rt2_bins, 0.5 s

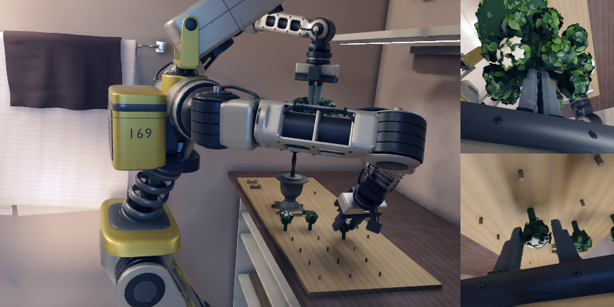R 461 -87 834, 4 57 -82, -100 7 0, 38. L 427 75 1122, 0 0 -100, 74 -68 0, 4. Base. Camera -163 -886 1255, 33 91 -25, 94 -33 6

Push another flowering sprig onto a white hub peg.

0 131 128 128 128 128 128 179 128 128 128 128 128 128 255 128 128 128
